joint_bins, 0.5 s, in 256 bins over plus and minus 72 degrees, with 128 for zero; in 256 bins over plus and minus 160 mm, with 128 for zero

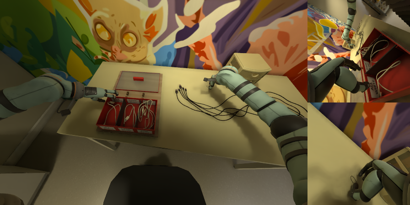R joints 56 51 -41 71 56 -72 72, 669 -352 10, 0 0 -100, 94 -34 0, 12, tips 14 22 91, 14 57 92, 5 37 62. L joints 37 86 -32 124 106 -44 -29, 468 235 128, 33 -5 -94, -24 96 -13, 47, tips 17 -20 105, 18 -73 106, 3 -86 105. Torso joints 172. Base. Head 2 44. Camera 186 3 534, 55 2 -84, 3 -100 -1

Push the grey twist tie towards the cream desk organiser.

127 126 127 124 125 132 126 39 128 128 128 128 128 128 128 128 128 128 128 128 128 128 128 128 147 128 128 128 128 128 128 128 128 128 128 128 128 128 128 128
